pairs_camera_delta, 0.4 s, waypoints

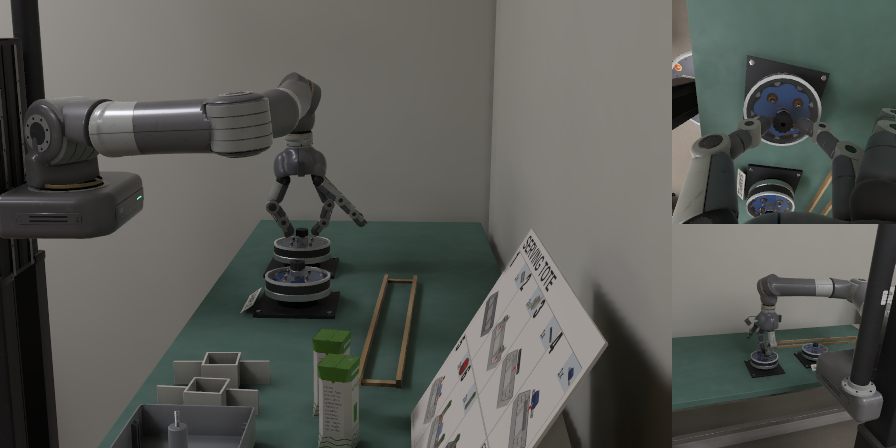R -72 5 1916, 3 97 23, 100 -5 7, 35, tips 0 -30 175, 30 123 158, 0 28 178, -30 124 157. Base. Camera 519, 0 -98 -22

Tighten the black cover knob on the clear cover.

position x=+0 y=+1 z=+1 rotation rx=-0.5 ry=-46.0 rz=-10.5 grip=-1 thumb thumb_x=+0 thumb_y=+0 thumb_z=+0 index index_x=+0 index_y=+3 index_z=-3 middle middle_x=+0 middle_y=+0 middle_z=+0 ring ring_x=+0 ring_y=+0 ring_z=+0 | base forward=+0 left=+0 turn_left=+0.0
